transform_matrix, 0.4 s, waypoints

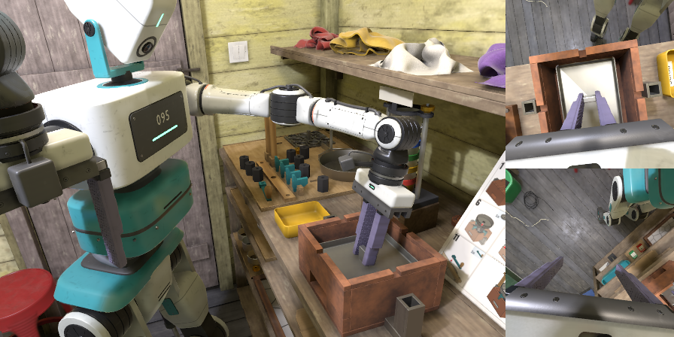R 240 -400 1137, 0 0 -100, 34 94 0, 128. L 557 17 928, -17 -11 -98, -54 84 0, 27. Base. Camera 557 -632 1403, -30 87 -40, 95 30 -7
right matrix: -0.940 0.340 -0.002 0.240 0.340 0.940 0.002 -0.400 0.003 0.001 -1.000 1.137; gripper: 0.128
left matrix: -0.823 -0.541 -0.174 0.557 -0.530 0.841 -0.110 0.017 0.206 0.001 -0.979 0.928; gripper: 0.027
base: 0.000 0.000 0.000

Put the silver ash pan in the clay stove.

right matrix: -0.940 0.340 -0.002 0.240 0.340 0.940 0.002 -0.399 0.003 0.001 -1.000 1.137
left matrix: -0.823 -0.540 -0.175 0.557 -0.528 0.842 -0.111 0.018 0.208 0.001 -0.978 0.897; gripper: 0.017
base: 0.000 0.000 0.001
